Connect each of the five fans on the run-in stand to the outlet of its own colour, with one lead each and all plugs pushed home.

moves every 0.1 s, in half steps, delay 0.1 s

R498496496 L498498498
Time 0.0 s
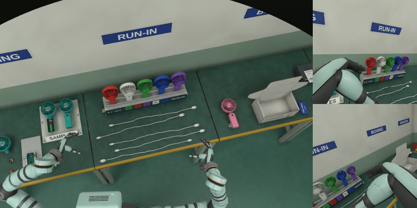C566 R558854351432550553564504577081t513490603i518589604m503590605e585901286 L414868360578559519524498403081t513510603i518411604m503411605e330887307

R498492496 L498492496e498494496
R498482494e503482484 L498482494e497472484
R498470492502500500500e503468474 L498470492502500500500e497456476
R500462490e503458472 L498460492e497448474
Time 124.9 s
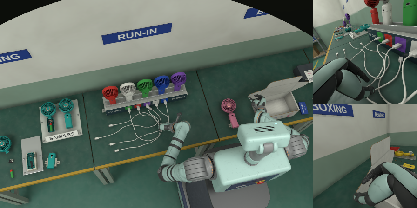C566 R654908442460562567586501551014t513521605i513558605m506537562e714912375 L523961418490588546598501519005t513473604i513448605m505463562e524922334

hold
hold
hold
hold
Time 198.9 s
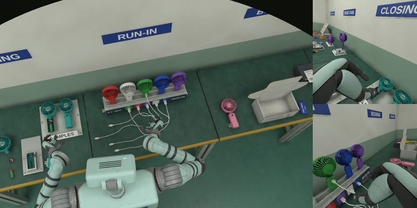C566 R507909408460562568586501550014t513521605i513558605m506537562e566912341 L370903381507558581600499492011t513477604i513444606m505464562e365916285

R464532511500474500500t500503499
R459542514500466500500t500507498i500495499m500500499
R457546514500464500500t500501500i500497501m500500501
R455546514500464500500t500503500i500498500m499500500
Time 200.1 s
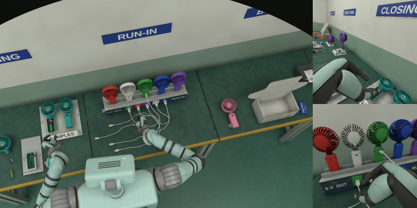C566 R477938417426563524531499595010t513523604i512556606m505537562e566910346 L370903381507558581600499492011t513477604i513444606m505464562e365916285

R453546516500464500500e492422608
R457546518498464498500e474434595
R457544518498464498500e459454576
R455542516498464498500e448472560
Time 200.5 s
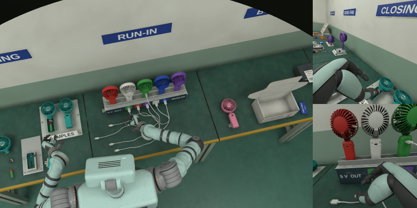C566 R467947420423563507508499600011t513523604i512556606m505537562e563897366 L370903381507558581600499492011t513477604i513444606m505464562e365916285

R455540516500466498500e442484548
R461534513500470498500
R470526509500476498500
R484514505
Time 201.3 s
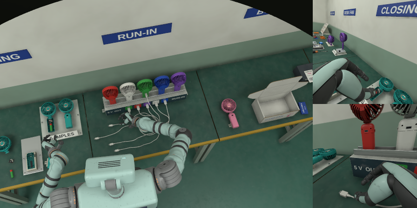C566 R455959424425564483477500597011t513523604i512556606m505537562e548894377 L370903381507558581600499492011t513477604i513444606m505464562e365916285

R482506493498500504500
R462518491496502508500
R456524488496504508500
R458524488498502508500
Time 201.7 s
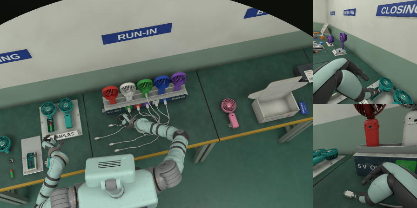C566 R451961423423562482477501597011t513523604i512556606m505537562e544898376 L370903381507558581600499492011t513477604i513444606m505464562e365916285

R466524491498502506500
R478524493498502504500
R486518495
R492514496
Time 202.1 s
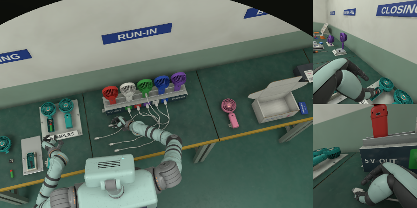C566 R443968422420557481479502598011t513523604i512556606m505537562e536906372 L370903381507558581600499492011t513477604i513444606m505464562e365916285

R498506498
hold
hold
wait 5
R502498498 Le516510501
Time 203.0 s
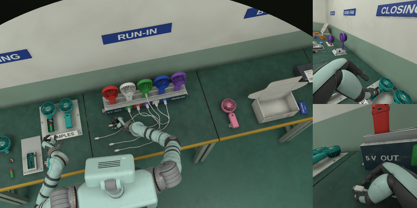C566 R442969421420558482479502598011t513523604i512556606m505537562e533907370 L370903381507558581600499492011t513477604i513444606m505464562e365916285

hold
R502498498
hold
hold
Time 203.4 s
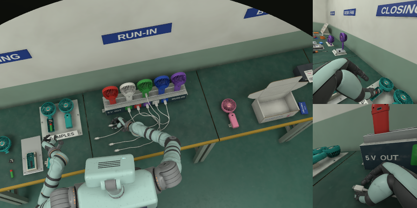C566 R442969421420558482479502598011t513523604i512556606m505537562e533908370 L370903381507558581600499492011t513477604i513444606m505464562e367917285

R500498498
R500500498
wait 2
Rt500505501i501494500
Ri500494500
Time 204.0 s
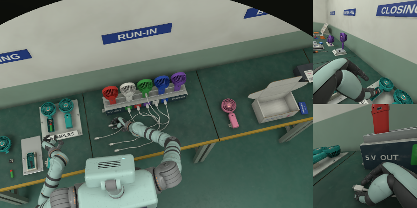C566 R442970421420558482479502598010t513523604i513556606m505537562e533908370 L370903381507558581600499492011t513477604i513444606m505464562e367917285

Rt500505500i500494500
Ri500496499
R502500498t500506498i501492498m500500499
Rt501510497i502488496m500500497
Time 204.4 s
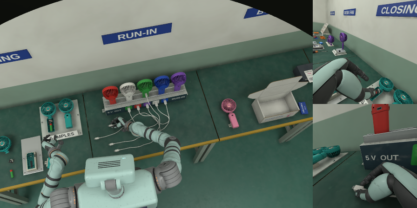C566 R442970421420557482479502598004t513528605i513552606m505537562e533908370 L370903381507558581600499492011t513477604i513444606m505464562e367917285

Rt501512496i502487495
Rm500500497
Ri501488496m500500497
hold
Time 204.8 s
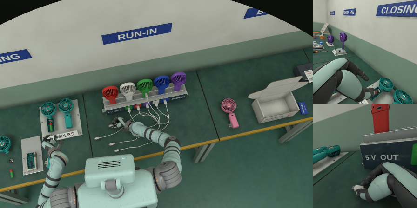C566 R442970421420557482479502598002t513530604i514550605m505537559e533908370 L370903381507558581600499492011t513477604i513444606m505464562e367917285

Rm500500497
hold
hold
R504480496m500500498
R506460494500502500500
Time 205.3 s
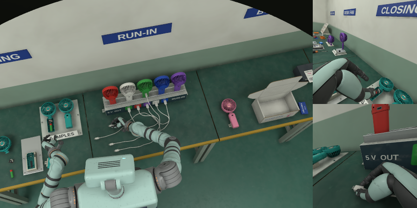C566 R442970421420557482479502598002t513529604i513550605m505537556e533908370 L370903381507558581600499492011t513477604i513444606m505464562e367917285

R512442490500512500500t500507498i501492498m500500498
R522428489502522500500t500504499i501495499e555456524
R531416487502528500500t500505499i501494498m500500501e557452522
R535408487500532502500t500506498i501492497m500500501e553454516
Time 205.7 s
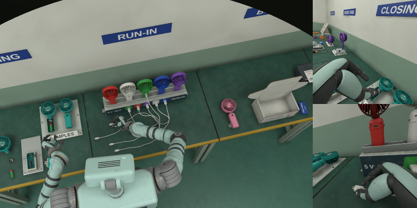C566 R445958420419558489488502599002t513529604i513550606m505537554e543900374 L370903381507558581600499492011t513477604i513444606m505464562e367917285

R537408487500536502500t500508498i501491497e546460510
R538412491500536500500t501510497m500500499e538468505
R546422498500536500500t501511497i502490497e534474501
R554434504502536500500t501512496i502489496m500501498
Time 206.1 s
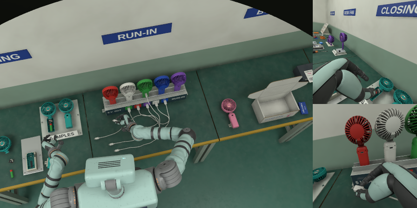C566 R453939419419558511515502599002t513529604i513550606m505537555e554891377 L370903381507558581600499492011t513477604i513444606m505464562e367917285

R562448510502536500500t501511496
R569462517502536500500
R579476523502536500500
R585486527502536500500
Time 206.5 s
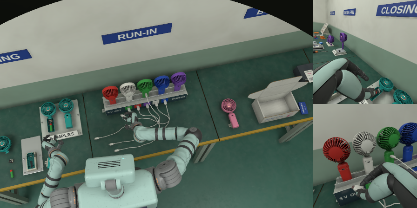C566 R467928421425558533541501591002t513529604i513550605m505538553e561887375 L370903381507558581600499492011t513477604i513444606m505464562e367917285

R589492531502536500500
R591496533502538500500
R593498534500538500500
R591498533500536500500
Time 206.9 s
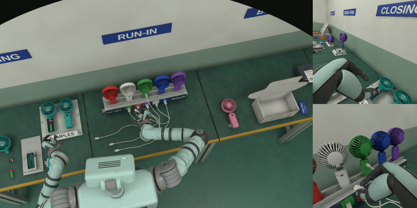C566 R487926428437557553564501577002t513529604i513550605m505538553e568884371 L370903381507558581600499492011t513477604i513444606m505464562e367917285

R591498533502536500500e520482491
R591498533502538500500
R591498533500536498500
R587498533500536498500
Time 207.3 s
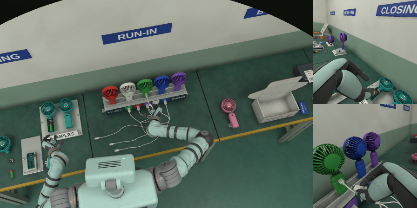C566 R505926436451557566581501559002t513529604i513550605m505538553e573881369 L370903381507558581600499492011t513477604i513444606m505464562e367917285

R573500539502536500500
R554506546502534500500
R524512549500530500500
R498512548500524498500
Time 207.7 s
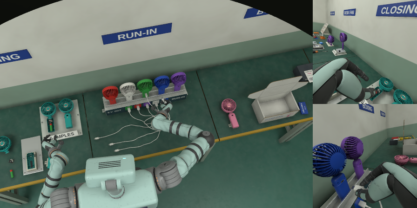C566 R525927446473556578595501532002t513529604i513550605m505538553e573880369 L370903381507558581600499492011t513477604i513444606m505464562e367917285

R486506540500514498500
R489502530e471504521
R495498514t502509497i501491497
Rt502506498i501494498
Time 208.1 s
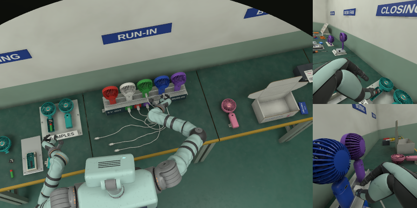C566 R524930455483557581598500521002t513529604i513550605m505538553e565884374 L370903381507558581600499492011t513477604i513444606m505464562e367917285

Rt502505499i501495499m500499501
Rm500499502
R498498500t500506499m500499503
R496494506494502496500
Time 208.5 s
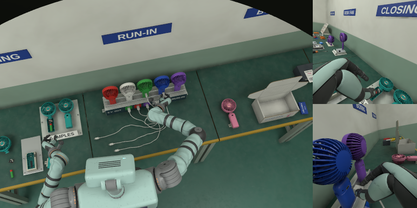C566 R524930456483557581598500521003t514529604i514550606m505537554e564883375 L370903381507558581600499492011t513477604i513444606m505464562e367917285

R494488510488502494500t500506498i500494498e486498509
R494490508490500496500e488508504
R498496506e492512500
R500500504
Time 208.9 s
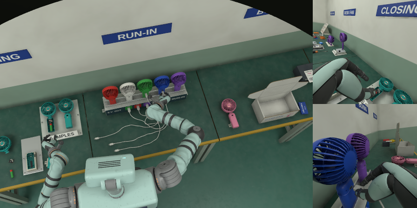C566 R523929458485562577598498520002t514529604i513550606m505537556e562884376 L370903381507558581600499492011t513477604i513444606m505464562e367917285

R500502504502500500500
R500502504
R500502504
R500500504
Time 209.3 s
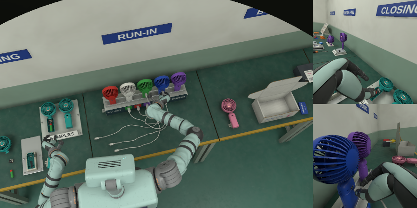C566 R523930459485562577598498520002t514529604i513550606m505537556e561885376 L370903381507558581600499492011t513477604i513444606m505464562e367917285

Rt500506498i501493498
R500496504t500508498i501492498m500500499
R498496504t501509497i502490497m500500498
Rt502510497i502489496
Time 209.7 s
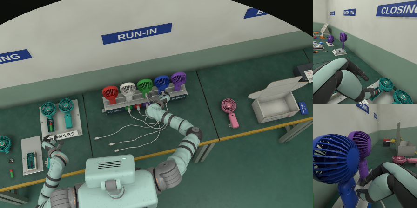C566 R523930460485562577598498520002t513529604i513550606m505537556e561886376 L370903381507558581600499492011t513477604i513444606m505464562e367917285

Rt502511497i502488496m500501498
Rt502512496i502487495
hold
Rt502514495i502485494
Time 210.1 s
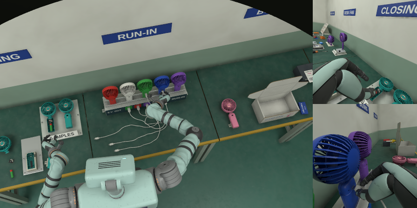C566 R523930460485562577598498520002t513530604i513550606m506538553e560886376 L370903381507558581600499492011t513477604i513444606m505464562e367917285

R500498504t503517494i503483494
R500498506500500498500i503483493
R498498506
Ri503482493
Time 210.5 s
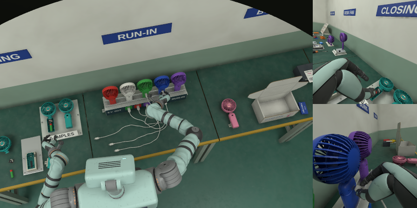C566 R523930460486562577598498520001t512530604i513550606m506538553e560886377 L370903381507558581600499492011t513477604i513444606m505464562e367917285

R498498506
hold
hold
R496498508510504506500t504520492i504480491
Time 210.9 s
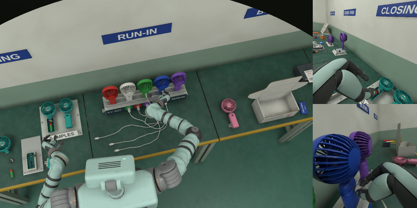C566 R523930460486562577598497520001t512530604i513550606m506538553e560886377 L370903380507558581600499492011t513477604i513444606m505464562e367917285

R496500508518508511500t505523490i505476489
R494500508520510513500t505524489i505475488
R494502510520510511500
R494502512522510511500
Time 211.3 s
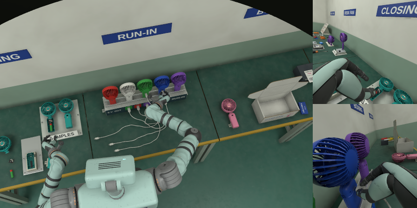C566 R523930460486553584599502515001t512531604i513550605m506538553e559888376 L370902380507558581600499492011t513477604i513444606m505464562e367917285

R493502514520510511500
R493502514512508508500
R495500514504506504500
R495500514502502502500
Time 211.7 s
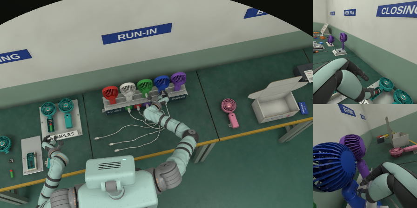C566 R522930461490541590599508508000t511531604i513550606m506538553e556892375 L370902380507558581600499492011t513477604i513444606m505464562e367917285

hold
hold
R497500514500496498500t504524489i505473487
R497500514500494496500t505525488i506472486
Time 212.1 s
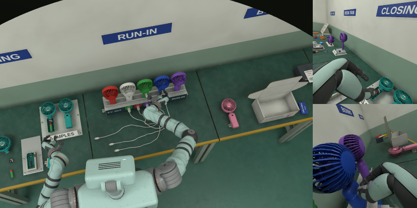C566 R522930461490541591599509507000t511531604i513550606m506538553e555892375 L370902380507558581600499492011t513477604i513444606m505464562e367917285

R495500516500494496500
R495500516498496496500t506525488
hold
hold
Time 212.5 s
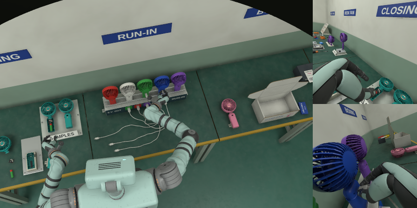C566 R522930462489541590599506510000t510532603i513550606m506538553e556892375 L370902380507558581600499492011t513477604i513444606m505464562e367917285

R498500510
R498500506t505517493i504479491m500500502
R500498502t504502499i501494497m500499506
R500498498t503492501i500505499
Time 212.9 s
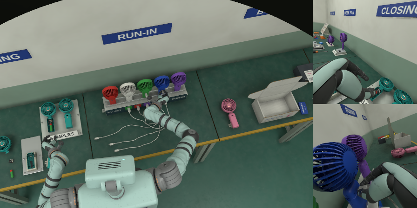C566 R522930462489542590599506510000t510531603i513550606m506538554e556891375 L370903380507558581600499492011t513477604i513444606m505464562e367917285

R500498498t503490501i500507500
R502496496504500500500t503490501i500507500m500500503
R504500488514496499500t501495500i500504500m500500502
R507504480524492497500t500499500i500501500m500500502e513510484
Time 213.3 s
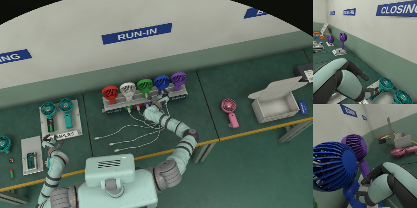C566 R522930462488540591599505511013t513521604i513557605m506537559e557892375 L370903381507558581600499492011t513477604i513444606m505464562e367917285

R507510474528490497500m500500502
R507512472528492499500
R505508480518496499500i500499500
Rm500500501
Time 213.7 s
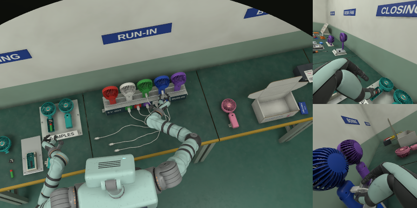C566 R524932457483522596598500517013t513521604i513558605m506537561e560895370 L370903381507558581600499492011t513477604i513444606m505464562e367917285

hold
hold
hold
hold
R498494498t500505500i500496500
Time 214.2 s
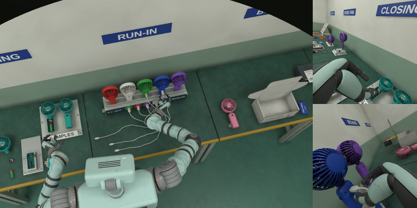C566 R524932456483521596598500517013t513521604i513557605m506537562e560896370 L370903381507558581600499492011t513477604i513444606m505464562e367917285

R496492498
Ri500496500
R498496500t500504500i500495500
Rt499504500
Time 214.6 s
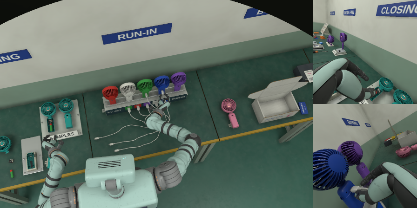C566 R523931456483521596598500517007t513526604i513553605m506537562e560895370 L370903381507558581600499492011t513477604i513444606m505464562e367917285

R500496500t499504500i500495500
Rt500501500i500499500
Rt501504498i501495498m500500499
Rt501506498i501494498m500500497
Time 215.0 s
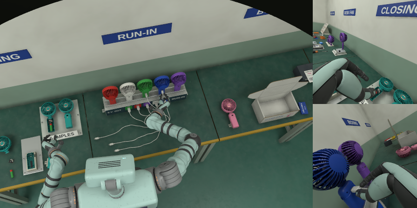C566 R523931457483521596598500517001t513529604i513549605m506537562e559895370 L370903381507558581600499492011t513477604i513444606m505464562e367917285

Ri501494498
Rm500500497
Rm500500497
hold
R498496500m500500497
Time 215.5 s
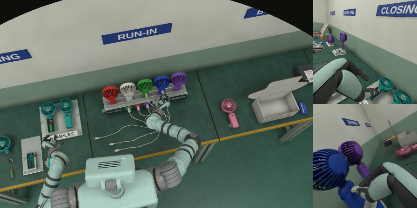C566 R523931457483521596598500517000t513532604i514546604m506537559e559895370 L370903381507558581600499492011t513477604i513444606m505464562e367917285

hold
R498496500m500500498
Rm500500498
hold
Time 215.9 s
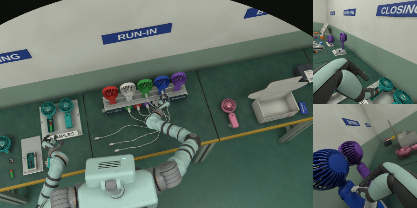C566 R523931457483521596598500517000t513532604i514546604m506537556e559895370 L370903381507558581600499492011t513477604i513444606m505464562e367917285

hold
R498498502
R498498504
R498496506500498500500
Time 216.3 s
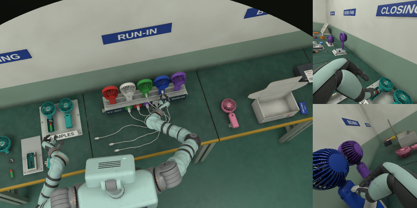C566 R523931457483521596599500517000t513532604i514546604m506537554e559896370 L370903381507558581600499492011t513477604i513444606m505464562e367917285

hold
R500496508
hold
R502496508
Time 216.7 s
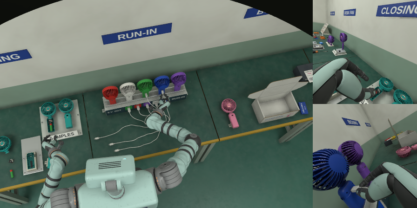C566 R523931457483521596598500518000t513532604i514546604m506537554e559895370 L370902380507558581600499492011t513477604i513444606m505464562e367917285

R500498510
R498498510
R496498512
hold
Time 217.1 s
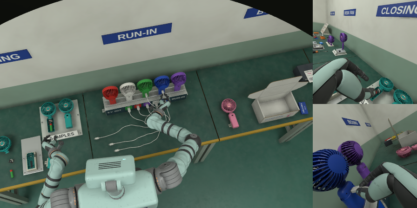C566 R524931457483521596598500518000t513532604i514546604m506537554e559895370 L370902380507558581600499492011t513477604i513444606m505464562e367917285

R495498514
R495498516
R493496516
R491496518
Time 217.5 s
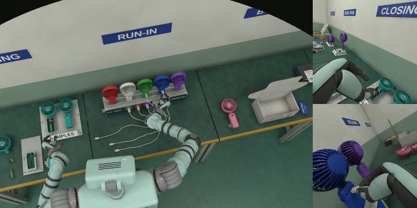C566 R524931457483521596598500518000t513532603i514546604m506537554e559895370 L370902380507558581600499492011t513477604i513444606m505464562e367917285

hold
hold
R493500518
hold
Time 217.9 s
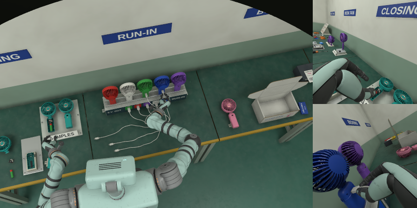C566 R524931457483521596598500518000t513532603i514546604m506537554e559895370 L370902380507558581600499492011t513477604i513444606m505464562e367917285

hold
R491498520
hold
R489500522
R489500524
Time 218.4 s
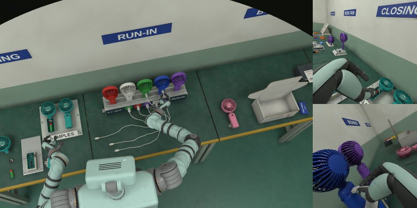C566 R524931457483521596598500517000t513533603i514546604m506537554e559895371 L370902380507558581600499492011t513477604i513444606m505464562e367917285

R489500524
hold
hold
R496498508
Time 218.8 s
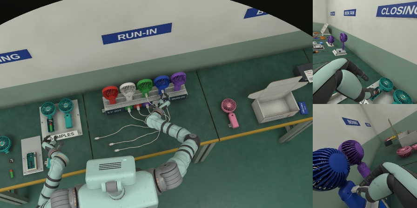C566 R523931458483521596598500517000t513533603i514547604m506537554e558896371 L370902380507558581600499492011t513477604i513444606m505464562e367917285

R498496496t500499500i500499500m500500502
R500496492t500494501i500504501m500498503
R500496492t499491501i499507500m499500505
Ri499508500m499500504
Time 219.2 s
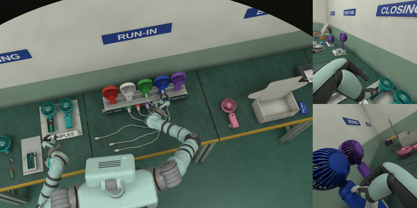C566 R523931458482521596598500518000t513531603i513549605m506537556e559896370 L370903381507558581600499492011t513477604i513444606m505464562e367917285

hold
Rt500497500i499503500m500500502
R502496496m500500502
R500486488e510490502
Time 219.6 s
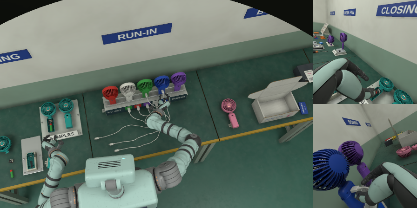C566 R523931457482521596598500518009t512524604i513556605m505537559e560896370 L370903381507558581600499492011t513477604i513444606m505464562e367917285

R497474476500498500500i500499500m500500502
R479472465494490496500
R458480458488482492500
R439486460486476489500
